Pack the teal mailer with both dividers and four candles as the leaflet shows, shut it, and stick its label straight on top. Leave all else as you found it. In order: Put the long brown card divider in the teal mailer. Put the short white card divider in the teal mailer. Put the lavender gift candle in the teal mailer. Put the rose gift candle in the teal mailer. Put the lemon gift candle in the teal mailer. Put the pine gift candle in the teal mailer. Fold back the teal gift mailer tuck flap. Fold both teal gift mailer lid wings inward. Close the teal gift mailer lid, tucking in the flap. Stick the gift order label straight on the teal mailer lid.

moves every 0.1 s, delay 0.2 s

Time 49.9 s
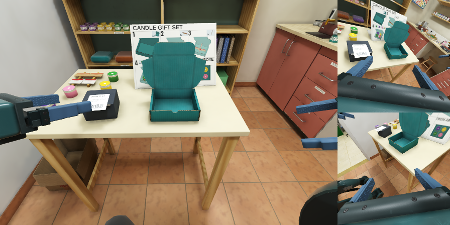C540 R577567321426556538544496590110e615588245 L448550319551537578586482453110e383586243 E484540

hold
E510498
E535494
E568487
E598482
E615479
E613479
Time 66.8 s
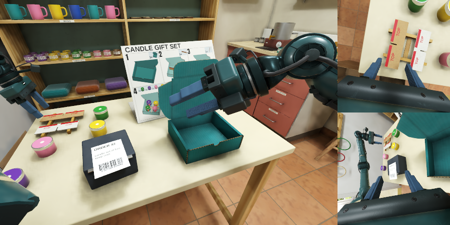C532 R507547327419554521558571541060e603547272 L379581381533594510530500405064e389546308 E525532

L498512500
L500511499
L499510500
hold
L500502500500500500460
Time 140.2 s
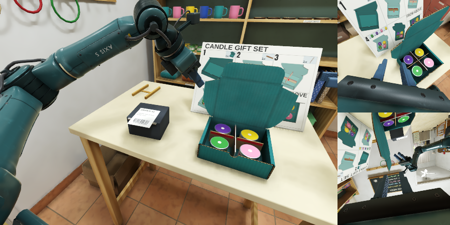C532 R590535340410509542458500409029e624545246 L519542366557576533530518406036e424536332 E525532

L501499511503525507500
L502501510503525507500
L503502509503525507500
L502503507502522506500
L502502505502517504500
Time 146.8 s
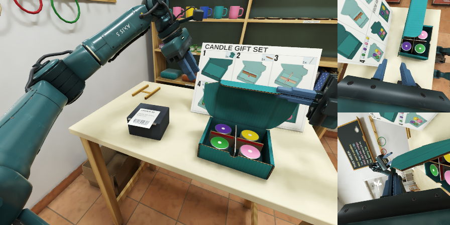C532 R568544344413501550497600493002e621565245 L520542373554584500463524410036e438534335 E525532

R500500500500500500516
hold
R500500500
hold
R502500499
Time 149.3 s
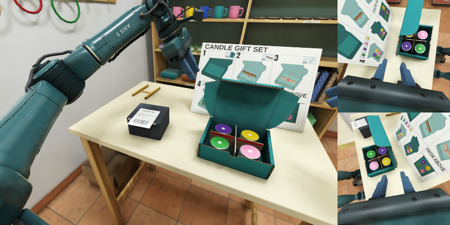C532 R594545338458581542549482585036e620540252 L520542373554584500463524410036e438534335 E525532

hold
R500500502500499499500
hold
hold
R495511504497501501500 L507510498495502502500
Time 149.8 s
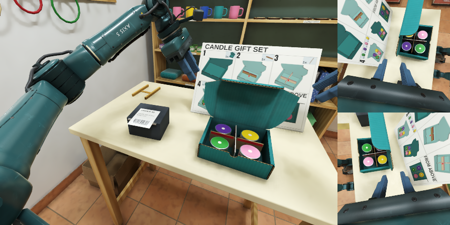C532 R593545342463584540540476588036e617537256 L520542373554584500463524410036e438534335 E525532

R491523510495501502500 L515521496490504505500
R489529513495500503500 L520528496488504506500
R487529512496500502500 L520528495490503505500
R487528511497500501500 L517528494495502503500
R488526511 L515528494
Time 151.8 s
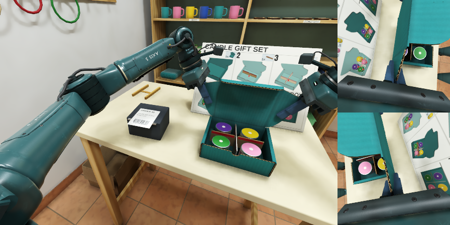C533 R583567350459586530542488590002e611546264 L534564369548586485456509411002e450542336 E525532

R500499500504505499500 L499500498496495501500
R500500499505511500500 L498500497496489501500
R499500498505517501500 L498500495496483500500
R498500497505522502500 L498500494496478499500
R497500497506526502500 L498500493496474499500
R496500497506528503500 L499500492495471499500e484496498
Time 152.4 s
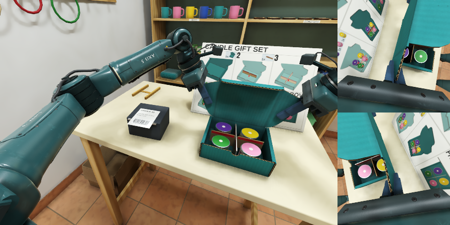C533 R583568350465585539559488580002e615548259 L534564368552585495475510404002e442543336 E525532

R496500497506529503500e510500484 L500500492495470498500e486493497
R495501498507529503500 L500500492496470498500
R494501498508529503500 L501500491496470497500
R494501498508529503500 L502501491496470497500
R494502499508528503500 L503501491497471496500
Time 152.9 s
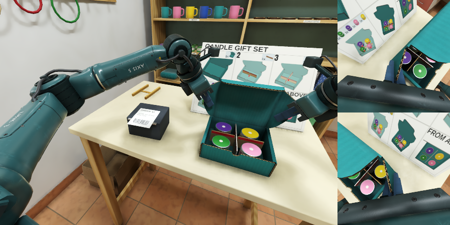C532 R581568348487581558593489536002e620548253 L533564365552582525530510405002e434541335 E525532

R493502499508528502500 L503501491497471495500
R493503499509527502500 L504501491497473494500
R494503500509524502500 L504501492498475494500
R494504500509521502500 L504501492499478494500
R494505500510519502500 L504501492500481493500
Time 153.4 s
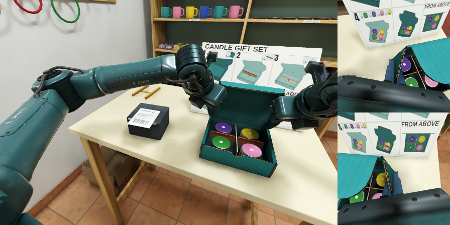C533 R577568346516574566598494483002e616549258 L534565361539575553576506435002e440539336 E525532

R495505499511515500500 L504502491502486492500
R495506498512510499500 L503503491505491492500
R496507498512505497500 L502504491507496492500
R496508497512503495500 L501505491509499492500
R497509496512501494500 L501506490510501492500e496507500
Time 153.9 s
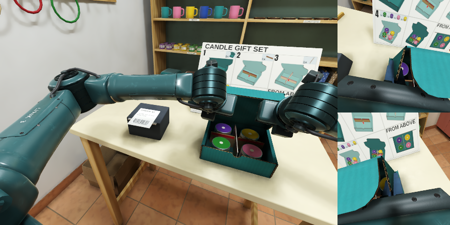C532 R575569345535561571589502455002e613553261 L534567359529563572592501462002e445541336 E525532

R497509497511500494500 L501506491510502492500
R497509498509500495500e501502498 L501507491509503492500
R495510498508500495500e503472502 L501507491509503493500
R494511499506499495500e500451507 L502506491508504493500e499497500
R498510499502499495500e495447508 L502506493506505495500e499481499
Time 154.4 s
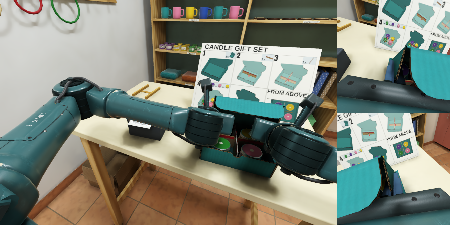C532 R573572343541538583589505454002e615552259 L533570356533540585593499464002e444546336 E525532

R501509500498495494500e496458502 L502504494503509500500e494476498
R502506501495493492500e499468497 L501503495502512503500e487478497
R502506502494495494500e499481498 L502503496500510502500e489487497
hold
hold
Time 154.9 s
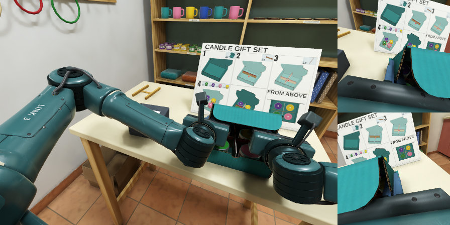C532 R573573342537528589592499462002e615533259 L532571356539531587590505458002e443535336 E525532

hold
R500503502498500500500e494486503 L502502498499502499500
R500501500499500500522e491473503 L501501500500500499500
Re492480503 L500500500
L500500501
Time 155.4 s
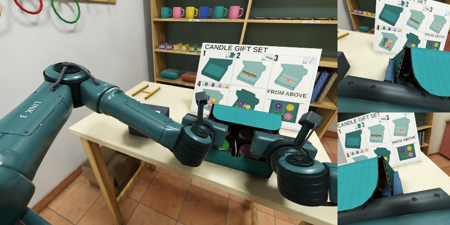C532 R573573341536528589593499462002e613527259 L532571355538530587591505458002e444535336 E525532

hold
hold
R501500500500500500500
R500500498500500500521
R496502486496500501500
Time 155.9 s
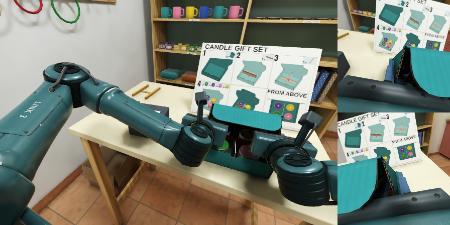C532 R573573341536528589593499462024e612525259 L532571355539531587591505458002e443535336 E525532

R491504472491500503500
R492503464487500505500e506488486
R498502462484500505500e509485479
R515497468482499505500e519485461
R531490477480496506500e525488443
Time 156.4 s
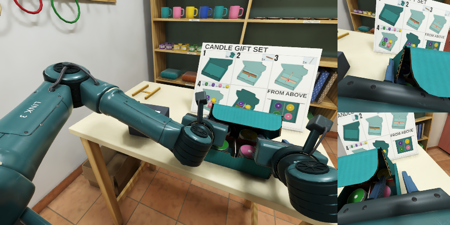C532 R570574329534543583593498463045e615521253 L532571355539531587590505458002e443535336 E525532

R533476488483489506500e524491434
R527466496488483505521
R515468501491479504500 L500501500500500500500
R504475504491476503500
R495482505492475502500
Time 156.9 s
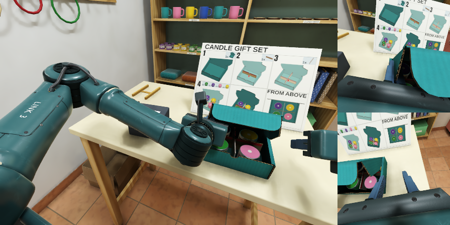C532 R584563320513569571598499482056e626518224 L532571356539531587590505458002e443535336 E525532

R489486505493475502500
R486490506492475501500
R484491507492474501500
R483492508493474502500
R482493509493475502500e492498528
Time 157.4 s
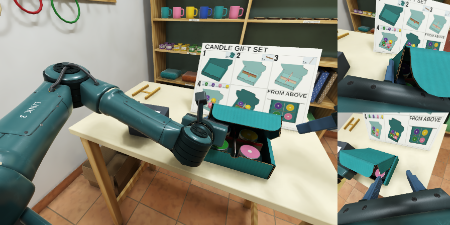C532 R579555323479579557596505529066e625518227 L532571355539531587590505458002e443535336 E525532

R479495511492475502500
R477496513492475502500
R476498514493475502500
R475499515493475502500
R475500516493475502500
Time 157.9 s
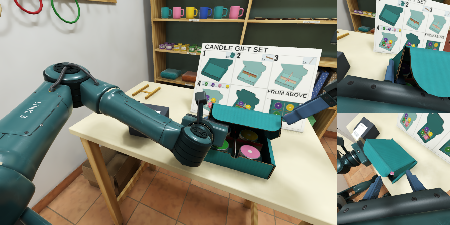C532 R568551329453584528571517569066e618518247 L532571355539531587590505458002e443535336 E525532

R476500516493476502500
R481499512495482502500
R488499508497488501500
R495500504499494500500
hold
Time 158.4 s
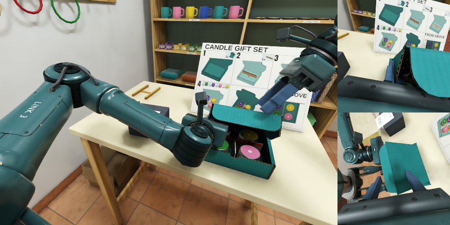C533 R556551336444583497537528589066e602521268 L532571355539531587590505458002e443535336 E525532

hold
hold
hold
R501500501
hold
R500500501
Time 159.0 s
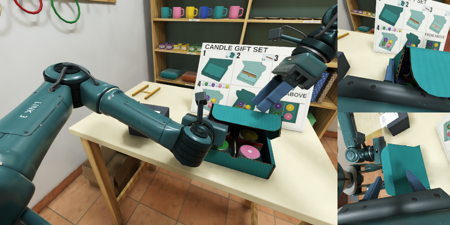C532 R555551337444583494533529590066e601521269 L532571355539531587590505458002e443535336 E525532

hold
hold
R498507499500501500495
R497513497500502500491
R498514497500503500500
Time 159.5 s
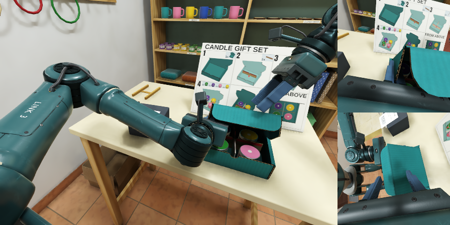C532 R555551337444583494534529590065e601521269 L532571355539531587590505458002e443535336 E525532

R499511497
R499509498
R499507499 L500500500500500500522
hold
hold
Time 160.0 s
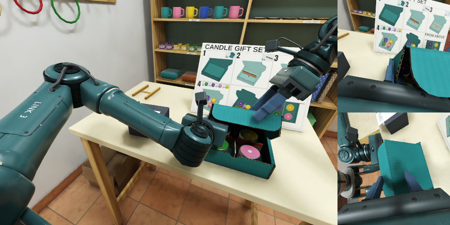C532 R554557336444583496537528589057e604524267 L532571355539530587590505458002e443535336 E525532

hold
hold
hold
L500500498499500500521
L495502487495500501500
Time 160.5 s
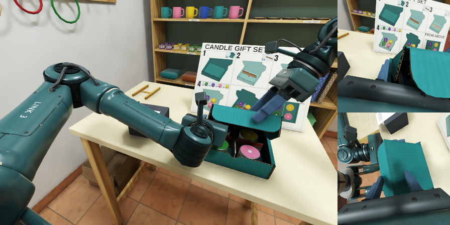C532 R554557336444583496537528589057e605524267 L532571355539531587590505458024e443535336 E525532

L489503475491500503500
L483503470488500505500
L478502472485500506500e488490496
Re499496499 L469498487482500507500
L463490503481501507500
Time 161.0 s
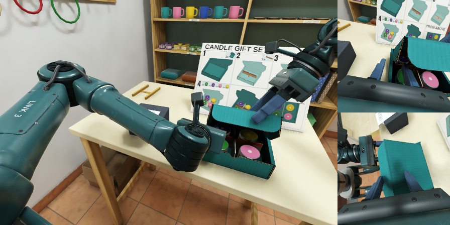C532 R554557336444583497536528589057e604524267 L523572342536551578590503456045e439533335 E525532

L466477513486505505500
R500502499 L472465517492509504489
R499503498501500499500 L473461519500511504500
R498506497504500498497 L471461519506514505500
R498510495510500496500 L470463517511516507500
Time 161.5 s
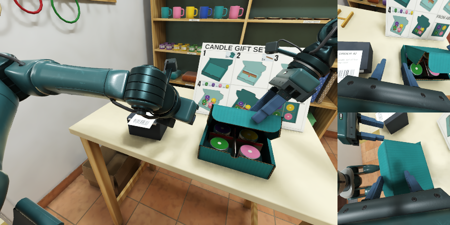C532 R554558335445583497537527589057e605522266 L507559349539567564584504445034e412528325 E525532

R497513493515500494496 L469466516515517507500
R498514493518500492500 L469467515516517508500
R498515493519500492496 L470469514517517508500
R498516494519500492500 L471475512517518508500
R498516495518500492495 L472484509516517508500
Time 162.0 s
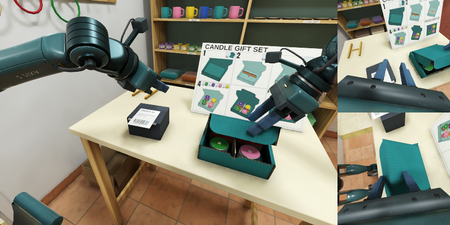C532 R553564332455587522538496592047e614522255 L490540357551556565560531426034e392533310 E525532

R499514496517500493500 L474495505517517508500
R499512497515500494500 L477507500517518508500
R500509498510500496500 L479519495516518508500
R499507499506500498500 L481529492516517508500
L483538489517517508500e484521458
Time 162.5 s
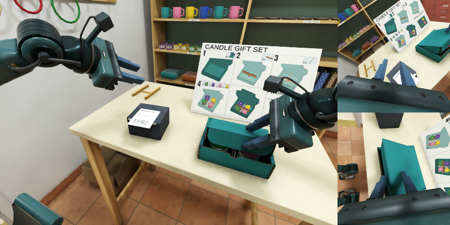C532 R552571330466581548536464586043e619522247 L477540358565545561527561425034e379544292 E525532

R500502500 L483542487516517508500e488521460
L483543487516517508500
L484542488515516508500
L488535490512513507500
L491525493509510505500
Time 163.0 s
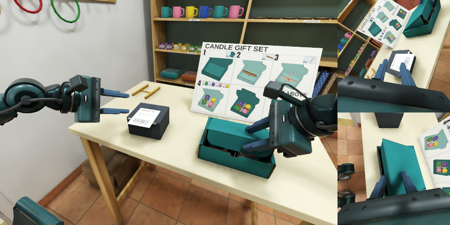C532 R552571330466580550536462585043e619522247 L468561351578539549495582444034e373553271 E525532

L496512496505505503500
L499504498
L500501500500501501500
hold
hold
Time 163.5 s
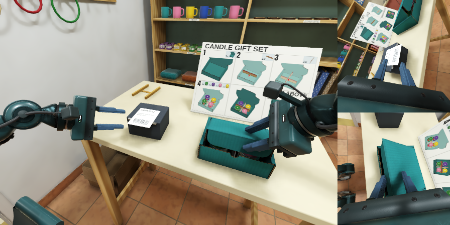C532 R552571330466580550536462585043e619522247 L466568349581538545487587452034e373555267 E525532

R500502500501500499500 L509503501500501501500
R500503500502500499500 L518506502500502500500
R500505499503500499500e501498498 L519506504
R500506499504500498500e501497498 L515504506e503495517
R500505499503500498500 L513504506
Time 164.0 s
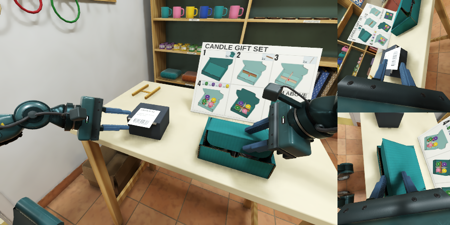C532 R552573330467579552535459584043e620521246 L471570350582538543485586452034e374553273 E525532

R500504500 L512503506
R500501500495500502500 L507502504
R500500500489500505507 L502501502500500500466
R500499499486500505500
R499500498487500505500
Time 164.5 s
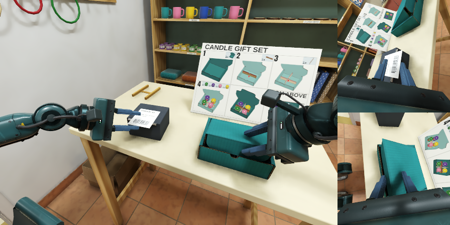C532 R552574329466581548536464586045e619522247 L476572353582538544486586452033e375551279 E525532

R498501497488500505500
R498505497489499505500
R498507498489499505500
R498508498488500505500
R499509499489500504500
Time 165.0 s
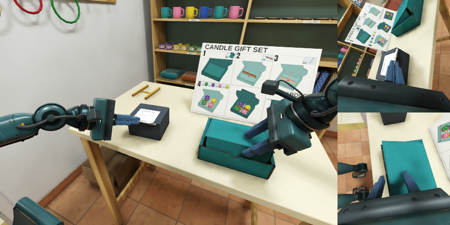C532 R551575328458586529538487592050e618525251 L476572353582538544485586452000e375551279 E525532

R499510499490500504500 L500499500
R499510500493500503500 L500493501
R499511500495500502500 L501486502
L502480504
R500502500 L502478505
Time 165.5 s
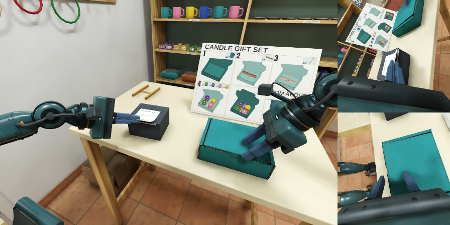C532 R551580328452586516538504592050e616529256 L476569353582538544485586452000e375551279 E525532

R500490500 L502477506
R503479502500501501500e499489497 L505476506500501500500
R514475511503504503500 L516479504
R527478520506507506500 L530483500500501500500
R535482526507508508500 L543486497501502500500
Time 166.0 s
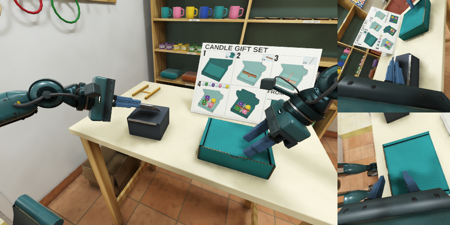C532 R554573330451585518541504591050e616526254 L480556356582538543485586452000e377548286 E525532

R537484528507509509500 L550488494501503500500
R530487523506508507500 L552490492500503500500
R521491515505506505500 L553490492500502499500e531477540
R510495508 L553493490500502499500
R503499503 L552497487500502500500
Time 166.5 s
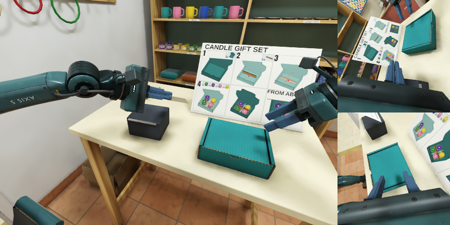C532 R570565342444575535553500585050e620530251 L506550353583538540483587453000e389537307 E525532

L551503484499502500500
L551506482
L549509481500501500500e546494528
L545511481500501500500
L535509484
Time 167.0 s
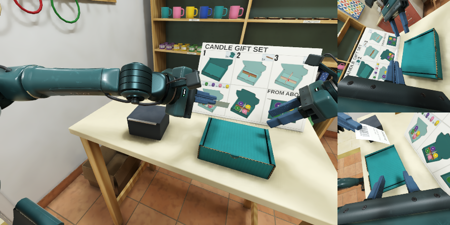C532 R571565342444575536554500584050e620531251 L535551345584538538482586453000e413530326 E525532

L525506489
L513503494
hold
hold
L499500500500501500500
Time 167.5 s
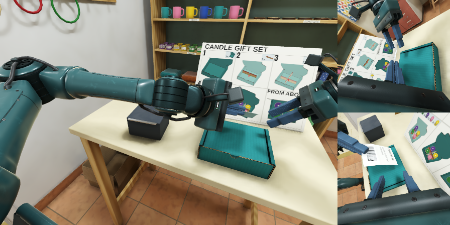C532 R571565342444575536554500584050e620531251 L546554340584538538482587453000e426532332 E525532

hold
hold
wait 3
R499500499
hold
R500500500
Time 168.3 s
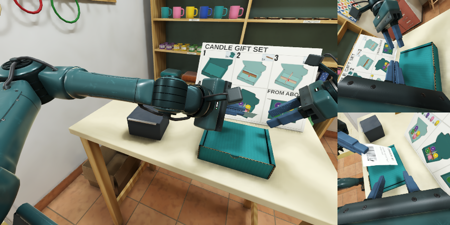C532 R571565342444575536554500584050e620531251 L546554340585538537482587453000e425532332 E525532

hold
hold
R500500500500500500460 L500512499
R500500500500500500460 L501524499
R500500500500500500460 L501525499e503512502
R498501501500500500460e499498501 L500521499e503510501
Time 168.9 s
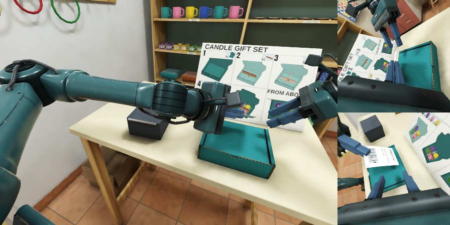C532 R571565342444575536554500584040e620531251 L546559339585538537482587453000e426536332 E525532

R487506507e494497510 L499516498498500501500
R474512514499500499500 L498515498495500503500
R464518520 L498515496490500504500
R461521521499501498500 L498514495486500506500
R473523515 L498512496487500506500
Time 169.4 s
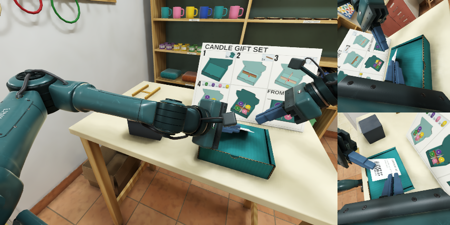C532 R561569348445575535554500584000e615531258 L546569338583544534479582446000e426538333 E525532

R488523507 L499510497490500504500
R498521502 L500506498494500502500
R500516500 L500502500498500501512
R500508500 L501498502
L501497503
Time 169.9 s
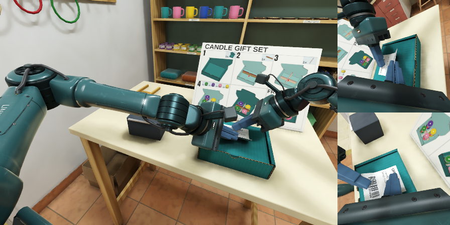C532 R553580352446576536554499584000e611534264 L545573337580554526474571435004e427536333 E525532

L501498503
L500498500
L497491493
L491484486
L478484488
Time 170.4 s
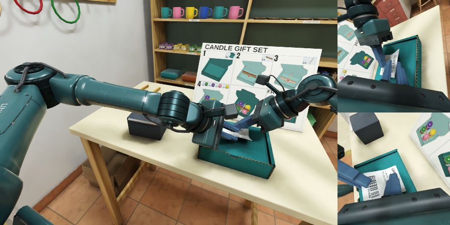C532 R553580352446576536554499584000e611535264 L545571336580554526473571435012e427534333 E525532

R500506500 L465487493499499500540
R500500499 L455489498496495499540e454497478
R499493497 L453491501492491498540
R495492487 L462493502487487498540
R492496479 L472494503483483497540
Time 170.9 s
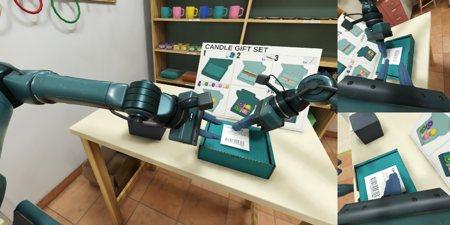C533 R553579351446576535554500584000e611534263 L526564332579554529480567429035e407532323 E525532

R494503482 L479495504482481497536
R496507489 L481495504482481497500
R498510495 L482495504482480496500
R499510499e499501502 L483495503482481496500
R500507500 L482495503482481497500
